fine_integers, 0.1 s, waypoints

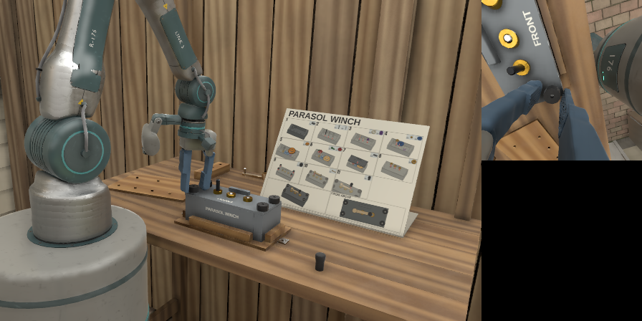R 342 16 98, -7 4 -100, -93 35 8, 35. Base. Camera -322 -802 465, 70 66 -27, 70 -72 4
34213,1615,9777,17674,-25508,-1082,3517,0,0,0

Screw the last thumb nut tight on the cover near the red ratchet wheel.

34141,435,9780,25288,-17518,-686,3517,5,-1,0
